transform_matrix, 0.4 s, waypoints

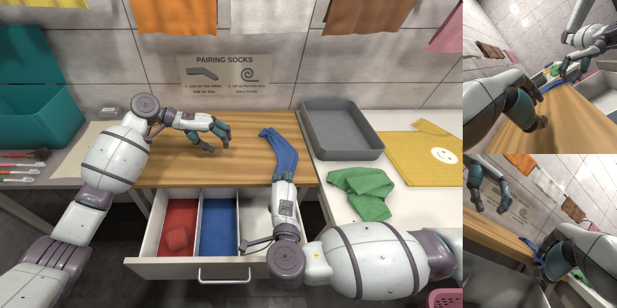R 571 -148 843, 72 -15 -68, 66 -15 73, 22, tips 21 38 153, 30 80 155, 6 80 154. L 707 47 899, 0 -50 -87, 0 87 -50, 36, tips 21 -30 153, 30 -86 154, 6 -86 154. Base. Head 0 48. Camera 208 0 1409, 67 0 -74, 0 -100 0
right matrix: 0.211 0.662 0.719 0.571 0.977 -0.153 -0.145 -0.148 0.014 0.733 -0.680 0.843; gripper: 0.022; thumb: 0.021 0.038 0.153; index: 0.030 0.080 0.155; middle: 0.006 0.080 0.154
left matrix: -1.000 -0.002 0.004 0.707 -0.004 0.865 -0.502 0.047 -0.003 -0.502 -0.865 0.899; gripper: 0.036; thumb: 0.021 -0.030 0.153; index: 0.030 -0.086 0.154; middle: 0.006 -0.086 0.154
base: 0.000 0.000 0.000
head: 0.000 0.837

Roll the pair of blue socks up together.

right matrix: 0.211 0.660 0.721 0.573 0.977 -0.154 -0.145 -0.149 0.015 0.735 -0.678 0.845; gripper: 0.019; thumb: 0.022 0.040 0.152; index: 0.030 0.077 0.154; middle: 0.006 0.079 0.154
left matrix: -1.000 -0.002 0.004 0.708 -0.004 0.865 -0.502 0.047 -0.003 -0.502 -0.865 0.899; thumb: 0.021 -0.029 0.153; middle: 0.006 -0.086 0.155
head: 0.000 0.835
